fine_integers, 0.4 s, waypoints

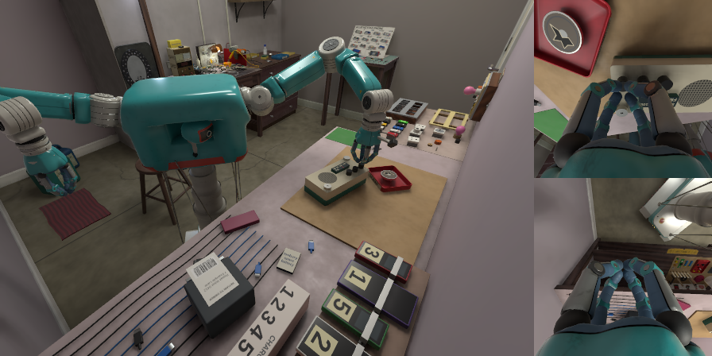R 369 -318 177, 0 1 -100, 3 100 1, 5, tips 0 -9 124, 9 0 124, 0 9 123, -9 0 123. L 309 601 105, 0 0 -100, 93 -36 0, 10, tips 0 12 123, 11 0 124, 0 -11 123, -13 0 123. Base. Camera 984 138 598, -79 13 -60, 18 98 -2
36861,-31807,17728,424,31405,80,468,0,-904,12353,937,0,12367,0,903,12336,-943,0,12276,30942,60070,10530,25842,17800,0,959,0,1176,12288,1098,0,12361,0,-1123,12347,-1254,0,12307,0,0,0

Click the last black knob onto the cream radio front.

36865,-31808,17724,424,31408,80,407,0,-875,12342,981,0,12338,0,919,12267,-914,0,12265,30860,60140,9039,25841,17800,3,55,0,445,12297,325,0,12274,0,-242,12268,-479,0,12323,-15,2,-1
